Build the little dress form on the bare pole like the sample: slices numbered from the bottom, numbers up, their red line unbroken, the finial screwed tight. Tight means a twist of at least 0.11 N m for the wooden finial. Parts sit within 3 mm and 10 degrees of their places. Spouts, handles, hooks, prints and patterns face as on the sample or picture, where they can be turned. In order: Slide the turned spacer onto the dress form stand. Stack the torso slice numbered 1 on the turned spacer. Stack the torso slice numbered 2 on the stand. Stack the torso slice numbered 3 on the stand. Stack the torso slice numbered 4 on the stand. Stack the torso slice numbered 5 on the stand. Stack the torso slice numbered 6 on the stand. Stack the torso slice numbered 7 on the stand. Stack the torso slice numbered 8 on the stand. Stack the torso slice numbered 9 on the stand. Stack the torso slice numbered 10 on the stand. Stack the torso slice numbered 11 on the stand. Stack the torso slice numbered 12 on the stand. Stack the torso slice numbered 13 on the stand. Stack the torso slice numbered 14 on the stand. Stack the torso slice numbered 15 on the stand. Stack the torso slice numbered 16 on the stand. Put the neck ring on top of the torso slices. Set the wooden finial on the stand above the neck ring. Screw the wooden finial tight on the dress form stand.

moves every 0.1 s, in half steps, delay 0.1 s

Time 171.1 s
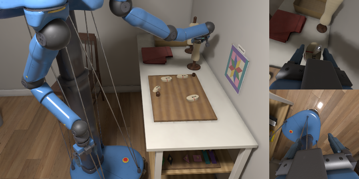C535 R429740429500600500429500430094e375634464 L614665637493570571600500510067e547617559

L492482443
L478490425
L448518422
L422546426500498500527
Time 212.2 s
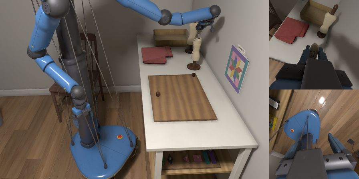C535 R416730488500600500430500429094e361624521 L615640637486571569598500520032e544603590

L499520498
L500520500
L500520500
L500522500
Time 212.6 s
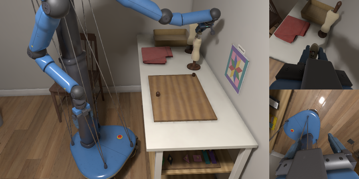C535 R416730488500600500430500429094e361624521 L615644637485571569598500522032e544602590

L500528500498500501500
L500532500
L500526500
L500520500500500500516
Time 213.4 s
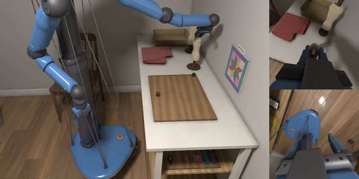C535 R416730488500600500430500429094e361624521 L615653637484571569598500522034e545600590

hold
hold
hold
L502490484
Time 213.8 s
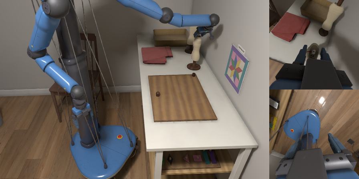C535 R416730488500600500430500429094e361624521 L615653637484571569598500522049e545600590

L506480467
L508474451497504499500
L503474443494510500500
L488490451486520503500
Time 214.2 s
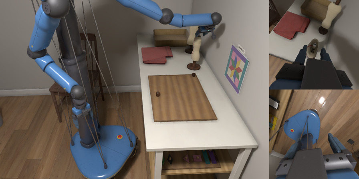C535 R416730488500600500430500429094e361624521 L616649629486572568598500519049e545601587

L475508465481530506497
L466522475480538508500
L463530478480546510500
L468538479485550511500
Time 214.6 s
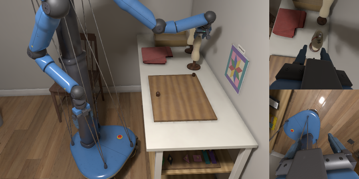C535 R416730488500600500430500429094e361624521 L611651621499581559600506493049e535616585

L475546476490554508500
L481550475495556504500
L486552476498554501500
L490554476501554497500
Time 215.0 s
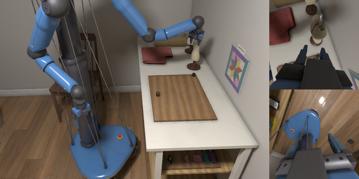C535 R416730488500600500430500429094e361624521 L605662616518585550588510453046e519630585

L490556476502556495500
L492556475502556495500
L494556474503554492500
L495558476502554488500
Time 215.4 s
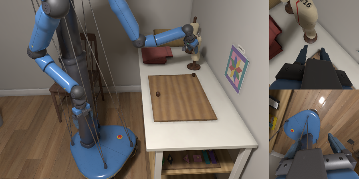C535 R416730488500600500430500429094e361624521 L603674610540583539561508421046e503639585

L495558476500554489500
L496558476499554487500
L496558476499554487500
L497558477497554488500
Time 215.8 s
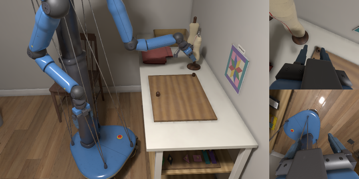C535 R416730488500600500430500429094e361624521 L602687605559578518524504403046e489644586

L497556477495552487500
L497550482495546489500
L498540486496538491500
L499528487497528493500
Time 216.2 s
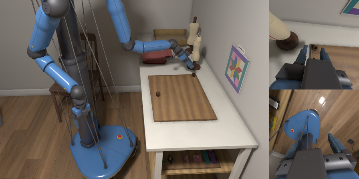C535 R416730488500600500430500429094e361624521 L602699600568573492488501401046e484645588

L499518492498520496500
L498510496499510498500
hold
L499500498
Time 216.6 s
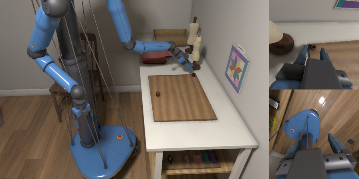C535 R416730488500600500430500429094e361624521 L602703599569571483476500403046e485645589

hold
hold
L504506498
L509516496
L517528495
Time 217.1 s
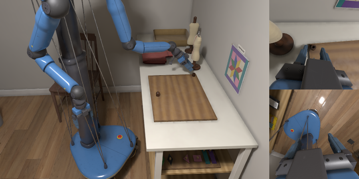C535 R416730488500600500430500429094e361624521 L602703599569571483476500403046e486645589

L521536494
L522534495
L519530494500502500472
L516524496
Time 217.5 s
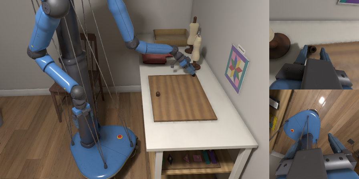C535 R416730488500600500430500429094e361624521 L606710597569571483476500403046e492643590

L510518498
L506510498
hold
hold
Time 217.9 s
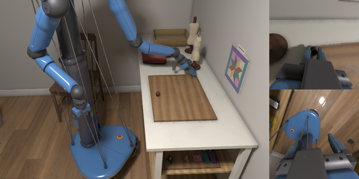C535 R416730488500600500430500429094e361624521 L609714597569571482475500403023e497641591

hold
hold
L498482501
L499462503500498500500
L502436506500494500500
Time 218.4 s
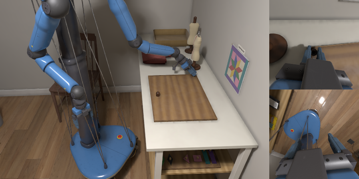C535 R416730488500600500430500429094e361624521 L609713597569571482475500403023e496642591

L505414511500490500500
L504396520500482500500
L506382526500476500500
L505378528500474500500
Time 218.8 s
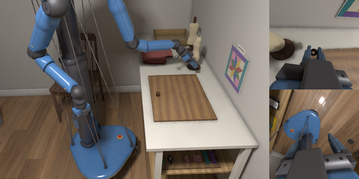C535 R416730488500600500430500429094e361624521 L609695599570571488484500401023e491643589

L508378531500472500500
L509378533500472500500
L510378535500472500500
L510382541500474500500
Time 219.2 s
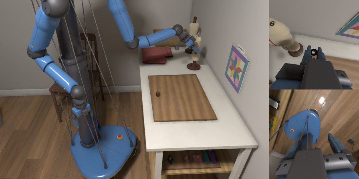C535 R416730488500600500430500429094e361624521 L611668606571571503504500400023e492643589

L512388551500474500500
L515402567500476500500
L517422579500482500500
L520456580500490500500
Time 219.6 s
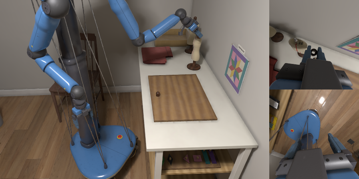C535 R416730488500600500430500429094e361624521 L613643618569571517524500403023e504638592

L519486572500494500500
L514498555
L508500536
L502500516
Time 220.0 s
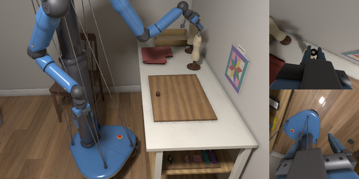C535 R416730488500600500430500429094e361624521 L617637633568571520529500404023e511634599

L500500504
hold
hold
L502508499
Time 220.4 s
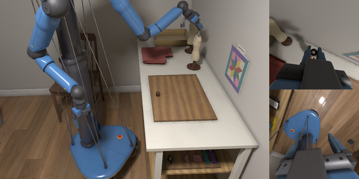C535 R416730488500600500430500429094e361624521 L617638635568571521529500404023e511633600

L501516497500502500500
L499520498
L500520500
L500520500
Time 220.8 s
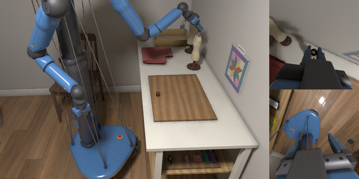C535 R416730488500600500430500429094e361624521 L618641635568571520529500404023e510634600

L500522500
L500522500
L500522500
L500520500
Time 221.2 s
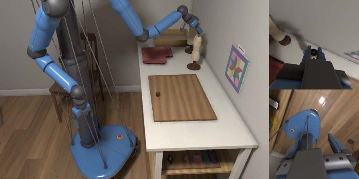C535 R416730488500600500430500429094e361624521 L618645635568571520529500404023e508635599

L500518500500500500512
hold
hold
hold
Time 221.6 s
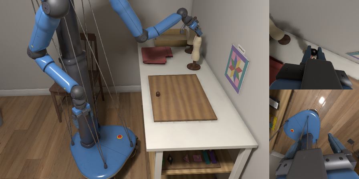C535 R416730488500600500430500429094e361624521 L618649635568571520529500404023e507636599

hold
hold
hold
hold
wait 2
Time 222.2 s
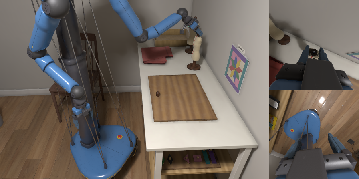C535 R416730488500600500430500429094e361624521 L618649635568571520529500404035e507636599

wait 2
L485490495
L467482488
L453484470500502500500
L448494448500504500500
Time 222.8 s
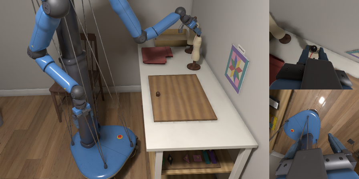C535 R416730488500600500430500429094e361624521 L613647633568571520528500404035e505637598

L458518418500508500500
L472544395498512501514
L476560389498514501500
L474564390500514500500
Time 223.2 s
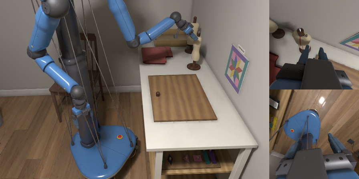C535 R416730488500600500430500429094e361624521 L604652614569571515522499402035e494642591

L471562393500514500500
L463560394498516501500
L453560396498518501500
L448558400500518500500
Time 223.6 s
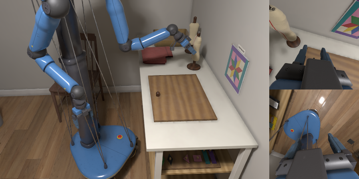C535 R416730488500600500430500429094e361624521 L597666590570571507510499401049e481646585

L441558403500518500500
L434556406500520500500
L426554409500520500500
L418552415500520500500
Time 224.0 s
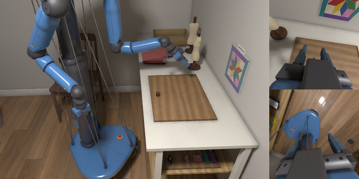C535 R416730488500600500430500429094e361624521 L583679569570571497496500400049e465647584

L410550422500522500500
L406548428500524500500
L400546435500526500500
L393542444500526500500
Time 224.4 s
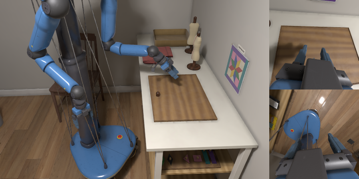C535 R416730488500600500430500429094e361624521 L563690552569571486479501402049e450646590

L391538456498526501500
L392534464498528501500
L405528474498524501500
L422520484498520501500
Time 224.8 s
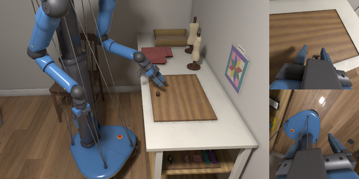C535 R416730488500600500430500429094e361624521 L539698543565571472460500408049e438641603

L444514490500516500500
L464510495500510500500
L482504499
L496500500500502500500
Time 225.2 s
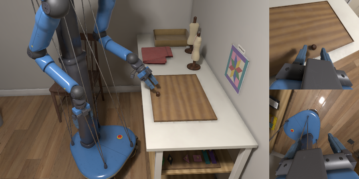C535 R416730488500600500430500429094e361624521 L528701541562571466452500412049e434637612

L499500498
hold
L500500500
hold
L507510497
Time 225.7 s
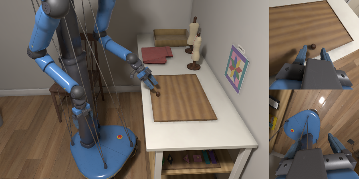C535 R416730488500600500430500429094e361624521 L527701541562571466451500413049e434637612

L514520492
L521532489
L525538488
L523536486
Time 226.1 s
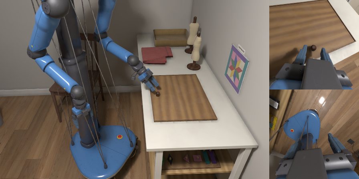C535 R416730488500600500430500429094e361624521 L530705540562571466451500413049e437638609

L517530489498500501472
L512524493
L511516495
L506508498
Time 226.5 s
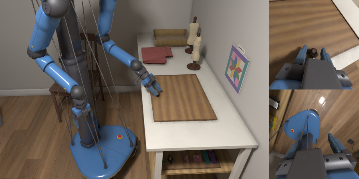C535 R416730488500600500430500429094e361624521 L535713537562570465451500413049e441641604

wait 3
L500500500500500500495
hold
hold
L500482500
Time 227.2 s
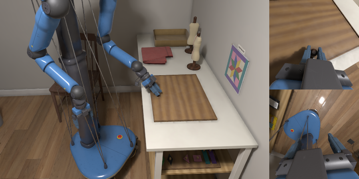C535 R416730488500600500430500429094e361624521 L535714537562570465451500413026e441642604

L507460501503498501500
L537448506502492504500
L571446514500486506500
L599450524501484508500
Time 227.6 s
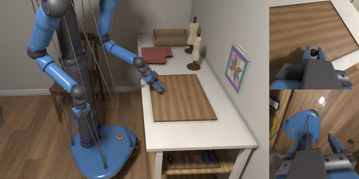C535 R416730488500600500430500429094e361624521 L541705538562572468455499411026e441642602

L614454535502484510500
L616454545500486511500
L611450554499488509500
L603444562498492505500
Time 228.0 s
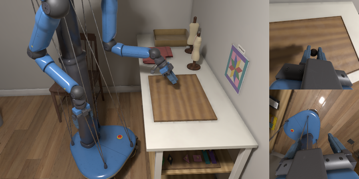C535 R416730488500600500430500429094e361624521 L565694546559577474465496407026e453646589

L595438567495496504500
L585434575
L578430580498500501500
L570428586497502499500
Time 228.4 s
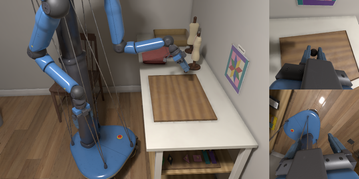C535 R416730488500600500430500429094e361624521 L586680562558577474467493406026e471647583

L562424589497504497500
L551422594498506496500
L544422597500508494500
L536422600501508493500
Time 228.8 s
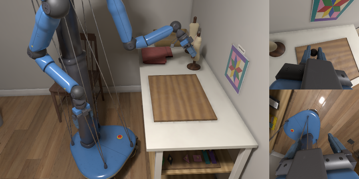C535 R416730488500600500430500429094e361624521 L599663582558575470463491408026e488644587

L531422602503508492500
L526424606503510492500
L525430609503510492500
L528438610503510492500
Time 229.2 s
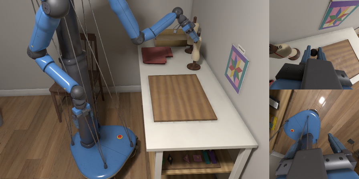C535 R416730488500600500430500429094e361624521 L606646605560572466456495410026e501639597

L531448608504508494500
L536466593505504496500
L540484572
L534496551
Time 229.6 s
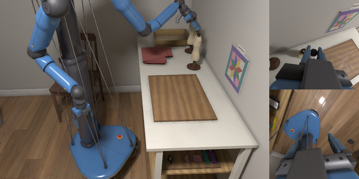C535 R416730488500600500430500429094e361624521 L613637627561571465451500413026e513629610

L524500533
L512500514
hold
hold
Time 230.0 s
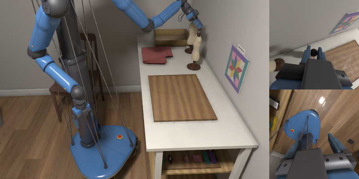C535 R416730488500600500430500429094e361624521 L618637634561571466451500413026e518624615

hold
hold
L500506500
L499512498
L499514498
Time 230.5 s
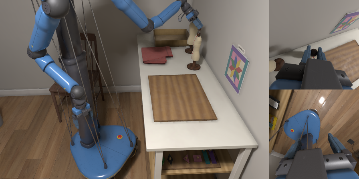C535 R416730488500600500430500429094e361624521 L617637633562571466451500413026e517624615

L499510498
L500508500
L500508500
L500508500
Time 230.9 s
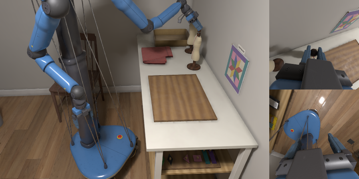C535 R416730488500600500430500429094e361624521 L617640633562571466451500413026e517625615

L500508500
hold
hold
hold
